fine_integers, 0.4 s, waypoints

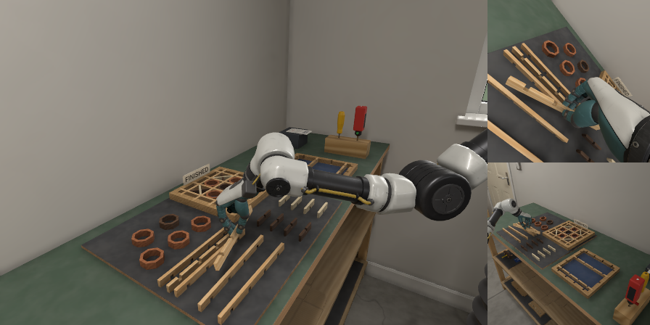R 649 -243 70, -8 -5 -100, 91 -40 -5, 4, tips 14 41 124, 21 58 126, 4 61 126, -10 40 66, -21 39 60. Base. Camera 625 341 469, 0 -93 -36, -100 0 -2
64929,-24269,7032,-26252,-17150,1501,356,1367,4089,12383,2138,5808,12624,362,6082,12630,-963,3999,6590,-2075,3875,5982,0,0,0

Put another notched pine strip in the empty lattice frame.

64090,-26064,7088,-25517,-17758,1752,0,1580,5391,11877,2076,4869,12258,386,5655,12465,-975,3943,6603,-2129,3878,5982,5,16,2
